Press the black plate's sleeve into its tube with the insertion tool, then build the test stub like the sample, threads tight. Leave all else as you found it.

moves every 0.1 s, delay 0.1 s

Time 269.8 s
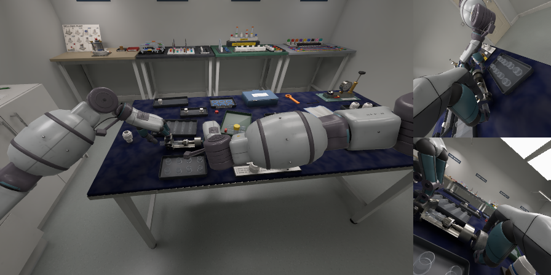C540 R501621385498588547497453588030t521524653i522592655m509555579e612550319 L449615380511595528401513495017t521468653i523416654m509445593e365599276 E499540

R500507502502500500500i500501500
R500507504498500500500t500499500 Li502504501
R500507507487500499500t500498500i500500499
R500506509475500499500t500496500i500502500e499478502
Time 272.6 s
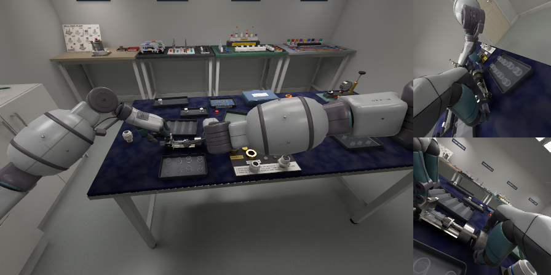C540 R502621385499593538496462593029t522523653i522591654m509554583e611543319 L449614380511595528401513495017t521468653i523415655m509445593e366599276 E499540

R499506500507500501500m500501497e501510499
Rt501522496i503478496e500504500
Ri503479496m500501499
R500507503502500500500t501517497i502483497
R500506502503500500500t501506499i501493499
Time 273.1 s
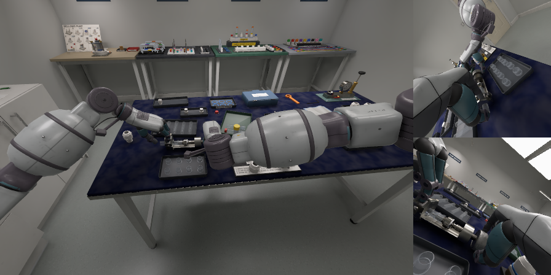C540 R501621385498588547496453588029t522524653i522592655m509555579e612547319 L449615380511595528401513495017t521468653i523416655m509445593e366599276 E499540

R500506502504500500500t500499500i500500499
Ri500500499
R500507503498500500500t500499500i500501500
R500507506486500499500t500499500e499488501
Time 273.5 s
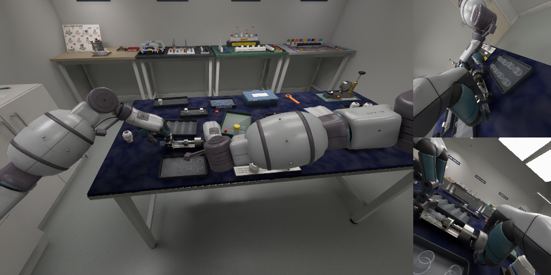C540 R501621385498587549496451587031t522523653i522594654m509555579e612548319 L449615380511595528401513495017t521468653i523416655m509445593e365599276 E499540

R500506509475500499500t500496500i500502500e498476502 Li502504499
R499504510469500500500t499495501i500501500m500499501e495473503
R499502509468500500500t499495501e490474505
R498500508468500499500t499498500m500499505
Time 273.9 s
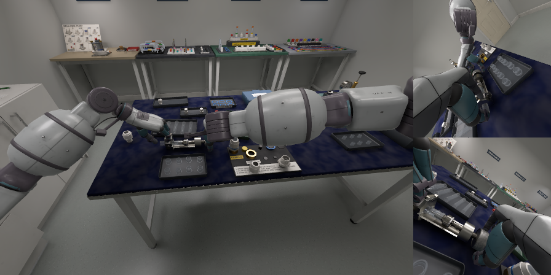C540 R502623386500599514496486599036t522519653i522596654m509555579e610540320 L449615380511595528401513495017t521468653i523416654m509445593e365599276 E499540

R498501508467500499500t500501500m500500507
R498502508467500500500t500501500m500499509 Li502504501
R499503508470500500500t500501500m500500508
R499504505481500500500
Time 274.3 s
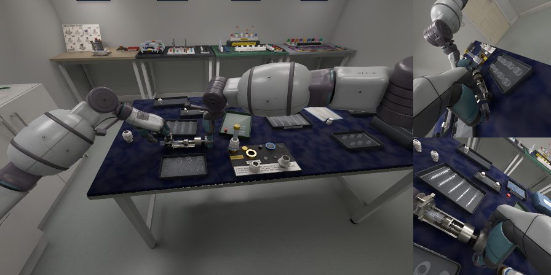C540 R502622387501594467496533594035t522519653i522596654m509554588e602535324 L449614380511595528401513495017t521468653i523415654m509445593e366599276 E499540

hold
Ri500501500
hold
Rt500501500i500500501m500500501
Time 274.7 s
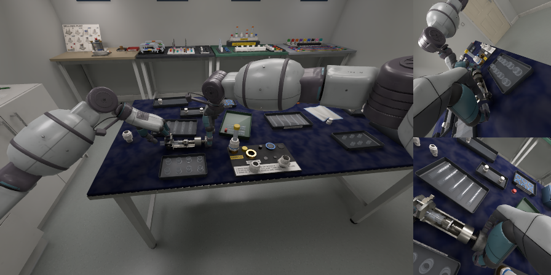C540 R501621387501590457496543590035t522519653i522595654m509554592e598537326 L449614380511595528401513495017t521468653i523416655m509445593e365599276 E499540

R500506501498500499500t499505500i500496501e497498501
R500506501497500499500
R500506500499500500500i500496500
R500506499503500500500t501508499i501490498m500500499
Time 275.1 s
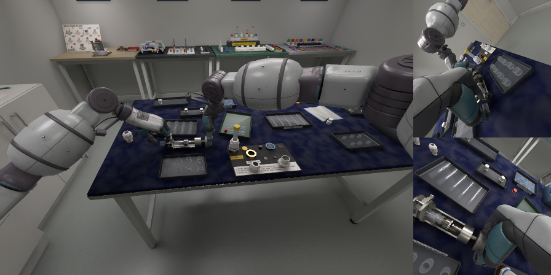C540 R501622387502590456496544590032t521522653i522593655m509554592e597537326 L449615380511595528401513495017t521468653i523416655m509445593e366599276 E499540

R500505498513500500500t502519497i503480496m500500496 Li502505500
R501503496524500500500t503528494i505471493
R501503494530500500500t503529493i504474493m500500496e525492488
R500504493532500500500i504474493m500500496e521499490
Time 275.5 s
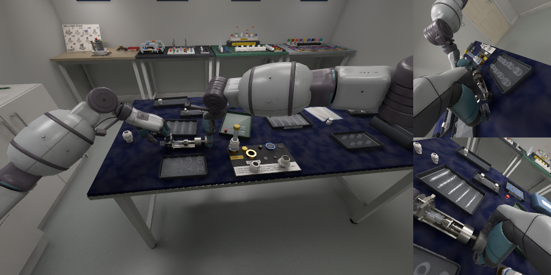C540 R502622387501598480496520598029t522522653i523590655m509554589e603535323 L449615380511595528401513495017t521468653i523416655m509445593e366599276 E499540

R500505493532499501500t501527494i503475494m500500496e519510491
R500506494532499501500t501525495i503476495m500500496e513520494
R499507495532500501500t501524495i503478495m500500496e508525497
R499507495530500502500t500522496i502479496m500500496e504529498
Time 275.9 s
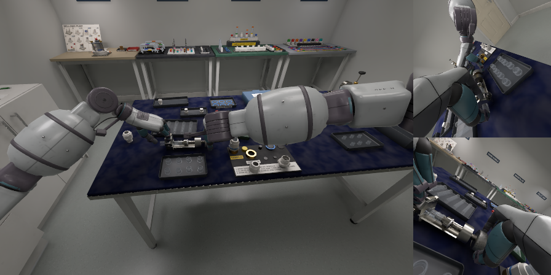C540 R502621386500596527496473596029t522523653i522591655m509554584e610538320 L449615380511595528401513495017t521468653i523416655m509445593e365599276 E499540

R499507497519499501500t500521496i502481496m500500497
R499506500508499501500t501520497m500501497
Rt501518497i503481496
R499507503501500500500t501517497i502482496m500501499 Li502504499
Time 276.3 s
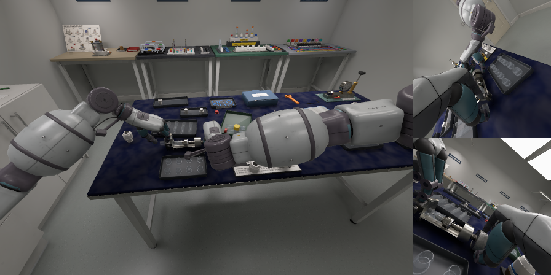C540 R502621385497588548496452588029t522523653i522591655m509555579e611545320 L449615380511595528401513495017t521468653i523416655m509445593e366599276 E499540

hold
Rt501513498i502486497
R499507502503500500500t501505500i501495500
R500506502505500500500t500499500i500500501
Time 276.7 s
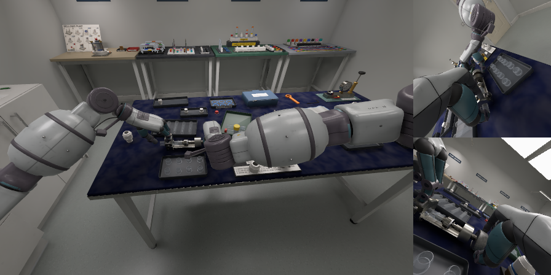C540 R502621385498588547496453588030t522523653i522592655m509555579e611545319 L449615380511595528401513495017t521468653i523416654m509445593e366599276 E499540

R500507502503500500500i500501500
R500507504498500500500t500499500 Li502505501
R500507506486500500500t500498500i500500499e498487501
R500507509475500499500t500496501i500502500e497476502
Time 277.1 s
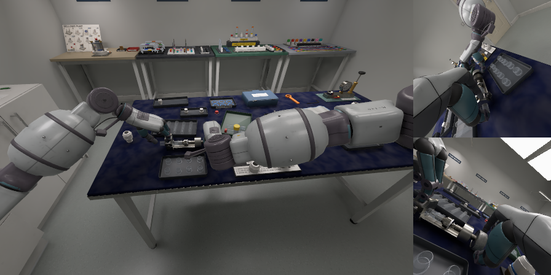C540 R502621385498589545496455589031t522523652i522594655m509555579e611546319 L449615380511595528401513495017t521468653i523416655m509445593e366599276 E499540

R499505509469500499500t499494501i500502500e494473503
R498502508468500499500t499494500e488475505
R498500509468500500500t499497500m500499502e486481506
R499500509467500500500t500501500m500499507e482490508
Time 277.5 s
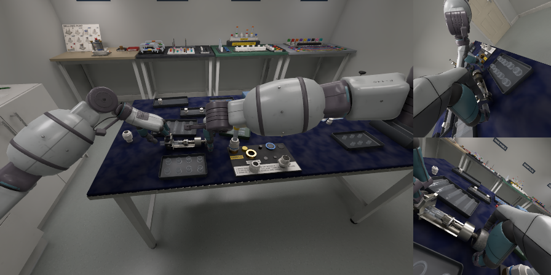C540 R502623386501600508496492600037t522518653i522596655m509555579e608535321 L449614380511595528401513495017t521468653i523416655m509445593e365599276 E499540

R499503508468500499500t500502500m500498509e476498511
R498503508471500499500m500499509e474506512
R498504505481500500500m500500507e482506508
R499506502492500500500e493504503
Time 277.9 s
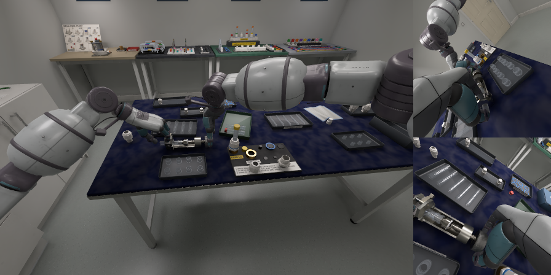C540 R502621387502591460496540591035t522519653i521596655m509553589e599533325 L449614380511595528401513495017t521468653i523416655m509445593e366599276 E499540

R500507500497500500500 Li502504499
Ri500501500
hold
Rt500501500i500499500m500501501
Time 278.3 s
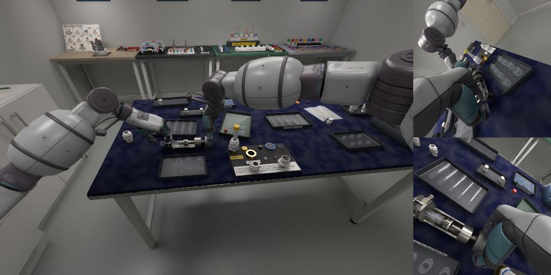C540 R501621387501590457496543590035t522519653i521595655m509554592e597534326 L449615380511595528401513495017t521468653i523416654m509445593e365599276 E499540

Rt500504500i501496500
R500507500498500499500t500505500
R500506500499500499500i500496500
R499505499503500500500t500508499i500492499m500500499 Li502504501
R500504498513500500500t501519497i502482497m500499496
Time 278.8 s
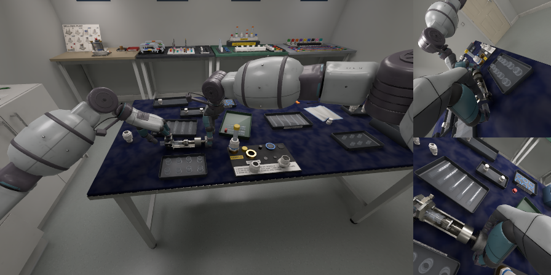C540 R501622387502590456496544590032t522521653i522592654m509555593e597534326 L449615380511595528401513495017t521468653i523416654m509445593e366599276 E499540

R501503496524500500500t502529494i504472493
R501502494530500500500m500500496e525492488
R501503493532500501500t502531493i504472493m500500496e520497490
R500505494532500501500t502530493i504474493m500500496
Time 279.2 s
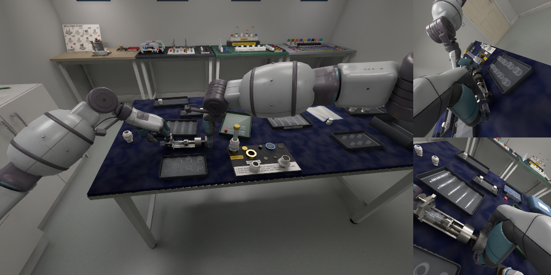C540 R502622387501599485496515599029t522522653i522590654m509554589e604531322 L449615380511595528401513495017t521468653i522415655m509445593e366599276 E499540

R500506494532500501500t502528494i504475494m500500496
R500507494532499501500t502526495i504476495m500500496e509527497 Li503505500
R500507495530499501500t501525495i503477495m500500496e503529499
R499506497520500501500t501524495i503478495m500500496e501521500
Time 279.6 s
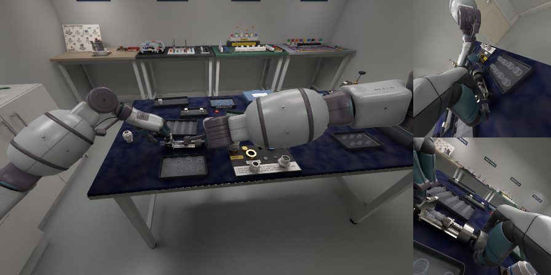C540 R502621386500596527496473596029t522523653i522590654m509554584e610538320 L449615380511595528401513495017t521468653i522415655m509445593e366599276 E499540

R499506500508500501500t501522496i503479496m500501497e500510500
Rt501520497i503480496 Li502504499
Rt501519497i502480496m500501499
Rt501515498i502484497
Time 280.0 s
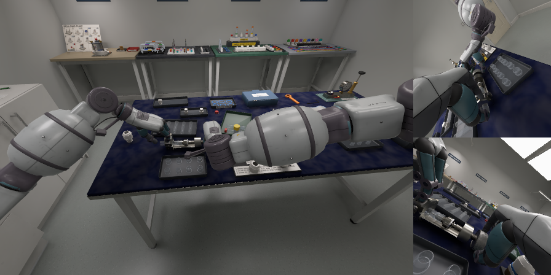C540 R502621385498588547496453588029t522523653i522592655m509555579e610542320 L449615380511595528401513495017t521468653i523416655m509445593e366599276 E499540

R500507503503500500500t500506499i501494499
R500506502505500500500t501500500i501500500
R500507503503500500500t500499500i500501500
R500507504498500500500 Li502505501
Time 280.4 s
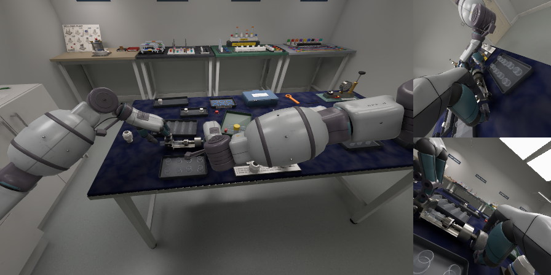C540 R502621385498587549496451587031t522523653i522593655m509556579e610543320 L449615380511595528401513495017t521468653i523415654m509445593e366599276 E499540

R500507507487500500500t500498500i499500500e500488500
R500507509475500499500t500496500i500502500m500499501e497477501
R499505509470500499500t499495501i500502500e494473502
R499502508469500500500t499494501e494481502
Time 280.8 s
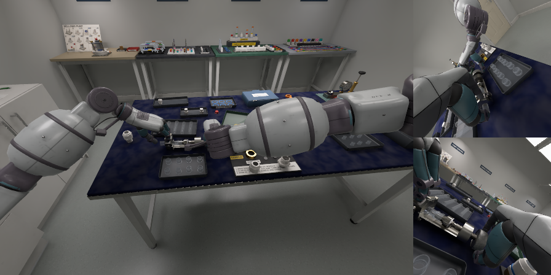C540 R502622386499595531496469595032t523522652i522595655m509555579e610538320 L449615380511595528401513495017t521468653i523416655m509445593e365599276 E499540

R499500508468500500500t499499500m500500504e492498504
R499501509468500500500m500500507
R498503508468500499500t500502500m500500507
R498503508470500499500t500501500m500500507
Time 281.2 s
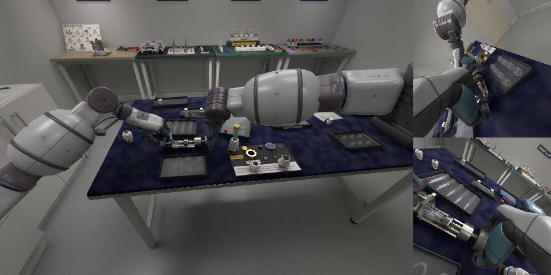C540 R502622386501600490496510599037t522518653i522596655m509554582e605534322 L449614380511595528401513495017t521468653i523416655m509445593e365599276 E499540

R498503505479500500500m500500506 Li502504499
R499506502 Li502504499
Ri500501500
hold
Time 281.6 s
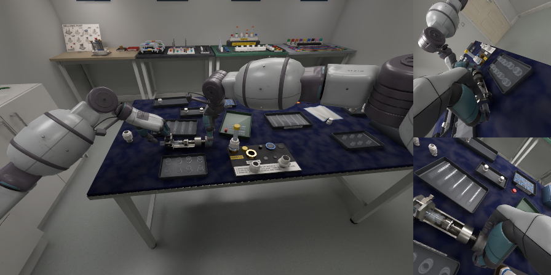C540 R502621387501590457496543590035t522519653i522595655m509554592e598536325 L449614380511595528401513495017t521468653i523416655m509445593e366599276 E499540

Rt500501500i500499500m499500501
R500507500498499499500t499504500i500495500
R500507500497499500500t499505500m500500501
R500506500499500500500i499500500
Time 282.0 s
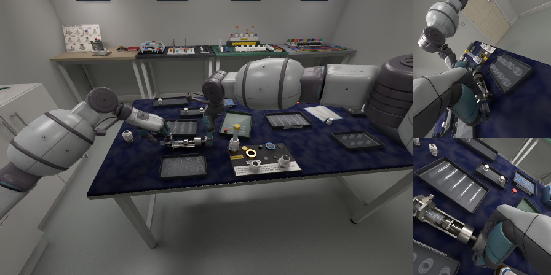C540 R502621387502590456496544590033t522520653i522594655m508554593e597536326 L449614380511595528401513495017t521468653i523416654m509445593e366599276 E499540

R500505500503500499500t501507499i501492499m500500499
R500504498512500499500t502518497i503481497m500500496e513492494
R501503496523501500500t502529494i504471493e521487490 Li502504501
R501503494530500501500m500500496
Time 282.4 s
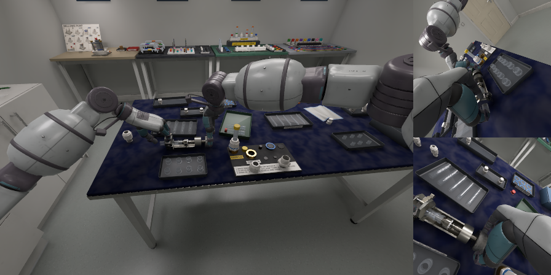C540 R502621387502593463496537593030t521522653i522591654m509554591e600535325 L449614380511595528401513495017t521468653i523416654m509445593e366599276 E499540

R501504494532500501500t502530493i504473493m500500496
R500505494532500501500t502528494i504475494m500500496
R500506494532500501500t502526495i504477495m500500496e514518494
R500507494532499501500t502524495i503478495m500500496e509523496
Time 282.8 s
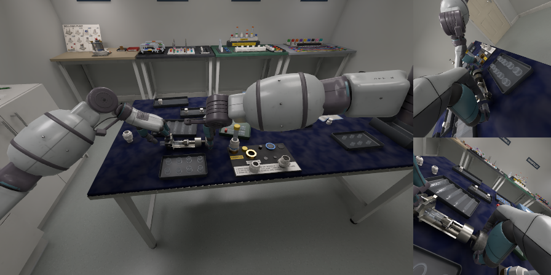C540 R502621386500600508496492600029t522522653i522590654m509554586e609535321 L449615380511595528401513495017t521468653i522415655m509445593e366599276 E499540

R499508495531499501500t501523496i502479496m500500496e505528498 Li502505500
R499507497521500501500t501522496i502480496m500500496e500522500
Rt501521496m500501497
Rt501518497i503481496 Li502504499
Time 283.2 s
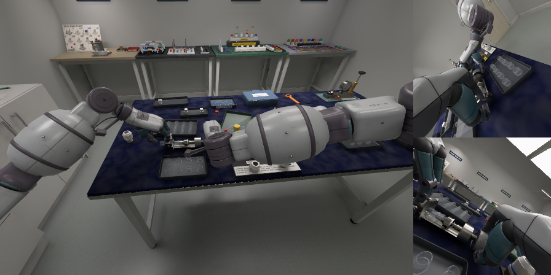C540 R502621385498589547496453588029t522523653i522591655m509554581e611544320 L449614380511595528401513495017t521468653i523416655m509445593e365599276 E499540

Rt501517497i502483496m500501499
Rt501514498i502485497
R500507502503499500500t500506499i500494499
R500507502505499501500t500499500i500500501
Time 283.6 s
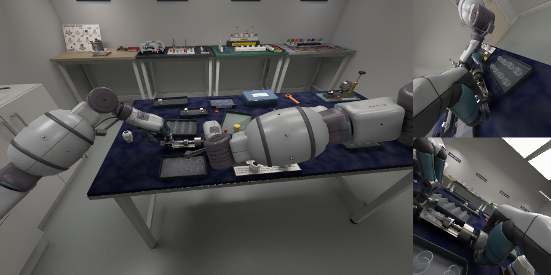C540 R502621385498588547496453588030t522523653i522592655m509556579e611544320 L449615380511595528401513495017t521468653i523416654m509445593e366599276 E499540

R500507502503500501500i500501500
R500507504499500500500t500499500
R500507506488500499500t500498500i500500499
R500507509476500499500t500496501i500501500e495478502
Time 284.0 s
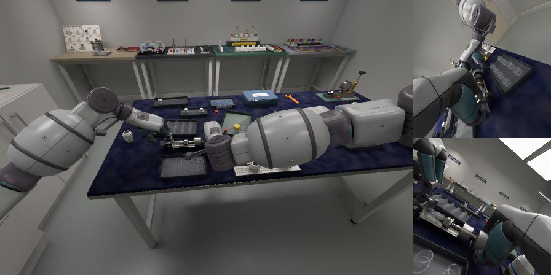C540 R502621385497587548496451587031t522523653i522594655m509556579e612545319 L449615380511595528401513495017t521468653i523415654m509445593e365599276 E499540

R499505509470500499500t499494501i500502500e493471503
R498502508468500499500t498493501e488473505 Li502505501
R498500508468500499500t499498500i500502500m500499502e486479506
R499501509467500500500t500501500i500501500m500499507e482488508
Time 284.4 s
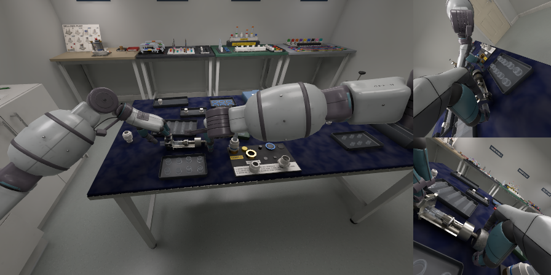C540 R502623386500600509496491600038t522518653i522596655m509556579e608535321 L449615380511595528401513495017t521468653i523416654m509445593e365599276 E499540

R498502509468500500500t500502500m500498509
R499503509470500499500t500502500i500499500m500499509
R499503506479500500500m500500507
R499506501m500501504
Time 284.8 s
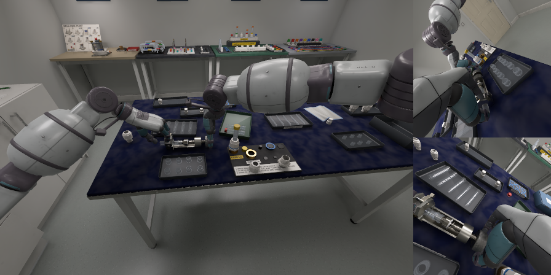C540 R502622387502593464496537593036t522519653i521597655m509553588e599533325 L449614380511595528401513495017t521468653i523416655m509445593e365599276 E499540

Li502504499
Ri500501500
Rt500501500i500499500m500500501
R500507501498500499500t500504500i500496500
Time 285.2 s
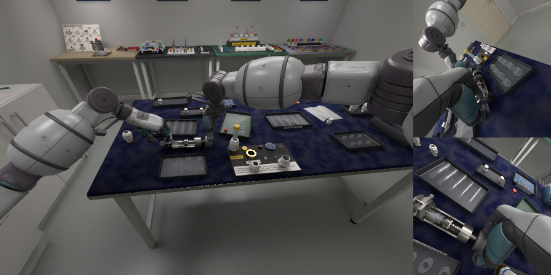C540 R502621387501590457496543590035t522519653i521595655m509554592e597534326 L449614380511595528401513495017t521468653i523416655m509445593e365599276 E499540

R500507501497500499500t500505500i501495500
R499506500499500499500t500505500
R499505499502500500500t500508499i501493499m500500499
R500504498512500500500t501519497i502482497m500500496
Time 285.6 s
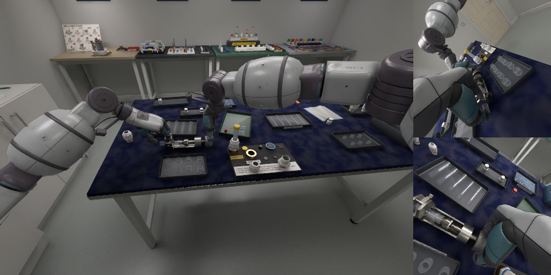C540 R502621387502590456496544590032t521521654i522592654m509554593e597534326 L449614380511595528401513495017t521468653i523416654m509445593e365599276 E499540

R501503496523500500500t503529493i504472493e521488490
R501502494530500500500m500500496e524488488 Li502504501
R500504493532500501500t502530493i504473493m500500496e523498489
R500505494532500501500t502528494i504474494m500500496e518509492
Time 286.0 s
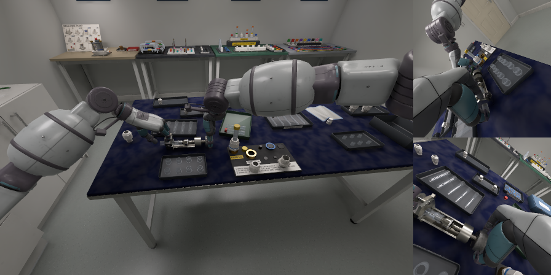C540 R502621387501598478496522597029t522523653i522591654m509554589e604530322 L449614380511595528401513495017t521468653i523415654m509445593e366599276 E499540

R500506494532500501500t502526494i503476494m500500496e513518495
R500507494532500501500t502525495i503477495m500500496e509526497
R500507495531499501500t502523496i503479496m500500496e504530499
R499506497521499501500t501522496m500500496
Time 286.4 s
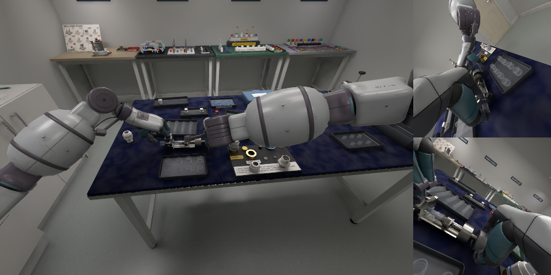C540 R502622386500597525496475597029t522523653i522591654m509554584e610537320 L449615380511595528401513495017t521468653i522416655m509445593e366599276 E499540

Rt501521496i503480496m500501497 Li502505499
Rt501519496i503481496
R499507503t501517497i503482496m500501499
R499507503502500501500t501514498i502485498 Li502504500
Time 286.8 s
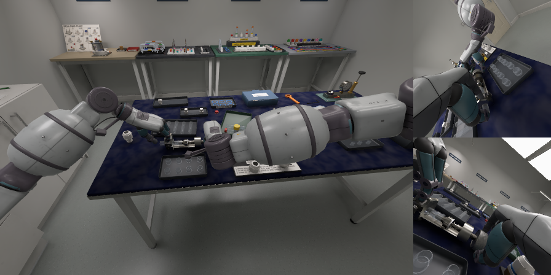C540 R502621385498588547496453588029t522524653i522592655m509555579e610541320 L449615380511595528401513495017t521468653i523416655m509445593e366599276 E499540

R499507502503500501500t500506499i500494499
R500506502505500500500t500500501i499500500
R500507503503500500500t500499500i499500500
R499507504499500500500t500499500i500501500
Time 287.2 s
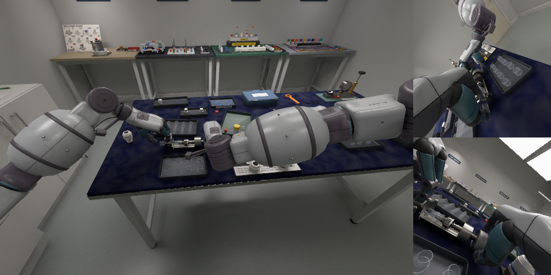C540 R502621385498587549496451587031t522523653i522593655m509556579e610542320 L449615380511595528401513495017t521468653i523416655m509445593e366599276 E499540

R500508506488500499500t500498500e498488501
R500507508476500499500t500497500i500502499e497475501
R499505509470500500500t499494501i500502500
R499502509469500500500t499494501e497490501
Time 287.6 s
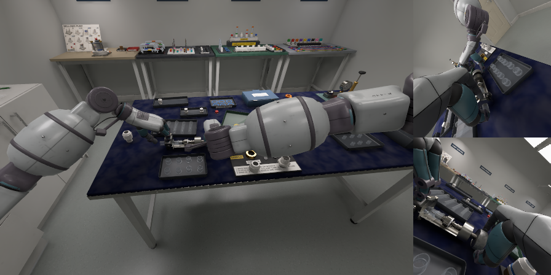C540 R502622385499595532496468595032t522523653i521595655m509556579e610537320 L449614380511595528401513495017t521468653i523416655m509445593e365599276 E499540

R499500509469500499500t500498500m500499502e492498504
R499502508468500499500i500499500m500499507e484497508
R498502508468500500500t500501500m500498509e479499510
R498503508469500500500m500499509e474505512
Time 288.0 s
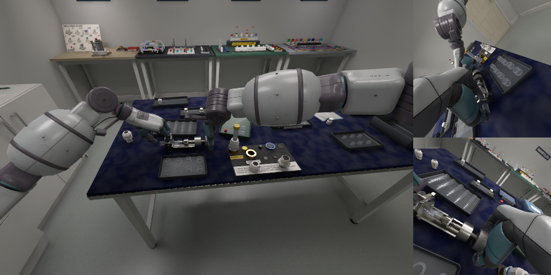C540 R502622386501599486496514599037t522519653i521597655m509555581e605534322 L449614380511595528401513495017t521468653i523416655m509445593e365599276 E499540

R498503506478500500500t499501500m500500507
hold
Rt500501500
hold
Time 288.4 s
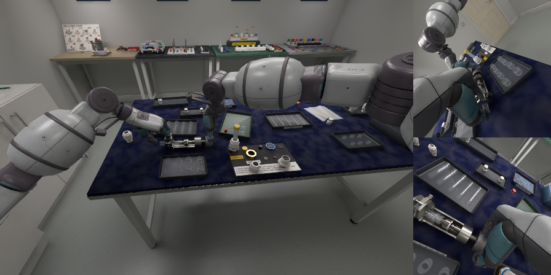C540 R502621387501590457496543590035t521519653i521595655m509554591e598535325 L449615380511595528401513495017t521468653i523416655m509445593e366599276 E499540

Ri500499500m500500501
R500507500498499499500t500504500i501496500
R500507500497499499500t500505500i501495500
R499506500499500500500t500505500i500501500
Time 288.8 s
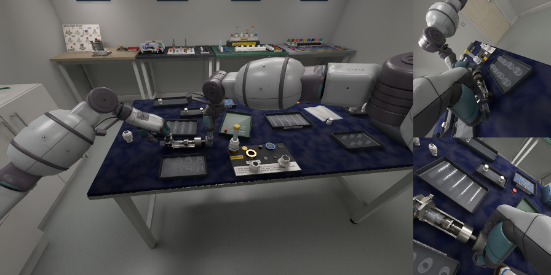C540 R502621387502590457496544590033t521520653i521594655m509554592e597535326 L449615380511595528401513495017t521468653i523416655m509445593e365599276 E499540

R499506499502500500500t500506499i500493499
R500505498511500500500t501517497i502483497m500500497
R500504496522500500500t502527494i504472494m500499496
R501503494529500500500t502529493i504472493m500500496e525491488
